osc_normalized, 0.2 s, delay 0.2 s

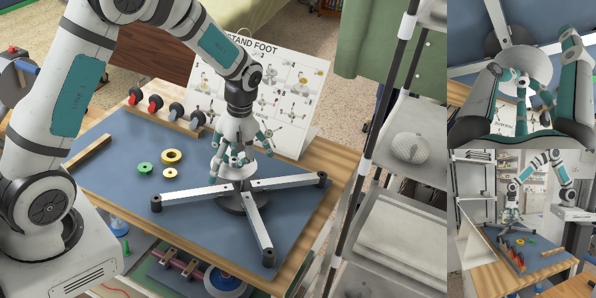R 559 66 130, -1 1 -100, 0 100 1, 21, tips 0 -17 144, 89 -29 145, 11 16 145, -11 15 145, -93 -30 144. Base. Camera -55 -645 908, 49 61 -62, 80 -60 5

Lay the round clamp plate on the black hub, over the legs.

[0.007, -0.016, -0.017, 0.000, 0.000, 0.000, 0.92, 0.000, 0.000, 0.000, 0.000, 0.000, 0.000, 0.000, 0.000, 0.000, 0.000, 0.000, 0.000, 0.000, 0.000, 0.000, 0.000, 0.000, 0.000]
